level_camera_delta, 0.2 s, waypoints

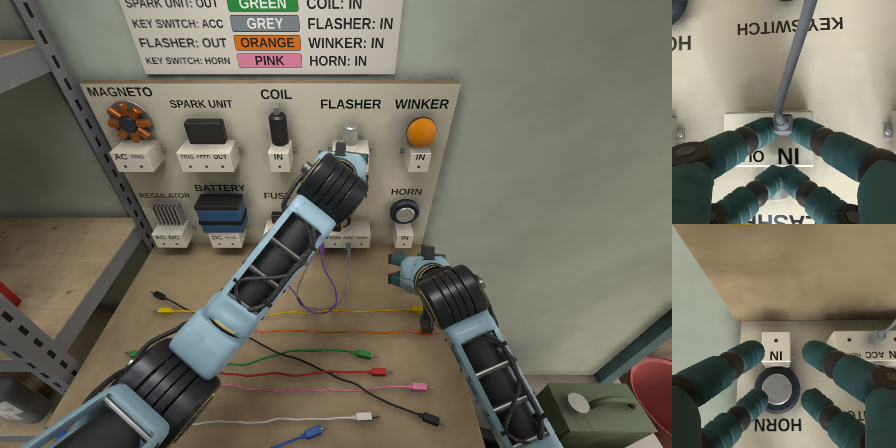R 151 482 429, 0 61 79, -100 0 1, 23, tips 19 -20 131, 19 20 131, -19 20 131, -19 -19 131. L 13 313 529, 8 39 92, -99 -3 10, 5, tips 19 10 129, 19 -11 130, -19 -6 130, -19 3 130. Base. Head 0 41. Camera 1420, 0 66 76, 100 0 0

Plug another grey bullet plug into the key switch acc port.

R500500500500500500501t500500500i500500500m500500500r500500500 L498499506509494498495t500468477i500545457m500544455r500456453 B500500500 E500500
